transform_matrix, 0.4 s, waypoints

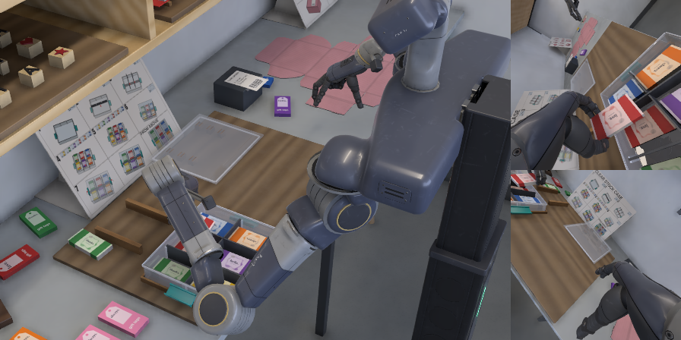R 342 -388 174, 0 0 -100, 94 35 0, 96, tips 15 -12 123, 24 106 124, 7 106 125, -10 40 66, -21 39 59. L 507 131 113, 27 1 -96, -10 99 -2, 45, tips 15 -14 125, 24 -75 126, 6 -74 126, -10 -41 57, -22 -41 51. Base. Camera -250 1098 1188, 39 -68 -62, -87 -50 0
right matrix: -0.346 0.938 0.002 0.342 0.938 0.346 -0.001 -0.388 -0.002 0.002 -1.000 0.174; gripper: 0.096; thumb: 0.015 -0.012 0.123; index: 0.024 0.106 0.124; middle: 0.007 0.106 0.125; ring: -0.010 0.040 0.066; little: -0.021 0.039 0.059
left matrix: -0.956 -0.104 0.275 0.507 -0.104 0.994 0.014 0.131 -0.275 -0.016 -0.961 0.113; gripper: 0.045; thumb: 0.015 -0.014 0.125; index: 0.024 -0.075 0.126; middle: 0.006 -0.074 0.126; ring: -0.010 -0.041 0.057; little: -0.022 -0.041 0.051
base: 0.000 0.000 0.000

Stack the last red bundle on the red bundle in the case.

right matrix: -0.346 0.938 0.002 0.343 0.938 0.346 -0.001 -0.389 -0.002 0.001 -1.000 0.174; thumb: 0.015 -0.013 0.123; index: 0.024 0.105 0.124; ring: -0.010 0.040 0.065
left matrix: -0.946 -0.008 0.323 0.489 -0.009 1.000 -0.001 0.154 -0.323 -0.003 -0.946 0.115; gripper: 0.031; thumb: 0.016 -0.026 0.123; index: 0.023 -0.068 0.125; middle: 0.006 -0.068 0.124; ring: -0.010 -0.043 0.055; little: -0.021 -0.042 0.051
base: 0.000 0.000 -0.001
